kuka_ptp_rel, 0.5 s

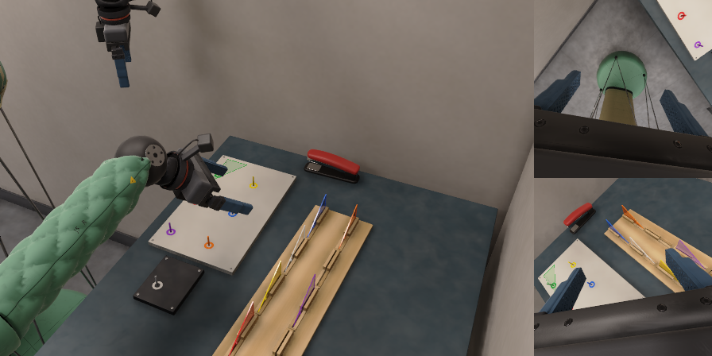R joints 21 68 -41 136 26 -53 -128, 643 -285 231, 74 26 -62, 30 -95 -4, 110. L joints 140 15 -146 144 99 -32 100, 436 86 310, 0 0 -100, 0 -100 0, 110. Torso joints 808. Camera 591 -1094 931, 11 76 -64, 99 -15 -1

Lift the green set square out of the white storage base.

R: PTP_REL {A1 7.26, A2 -14.87, A3 -7.16, A4 -3.27, A5 2.48, A6 -15.34, A7 -0.73}
R: GRIP(70.0)
L: PTP_REL {A1 0.03, A2 -0.17, A3 0.14, A4 0.03, A5 0.00, A6 -0.01, A7 0.22}
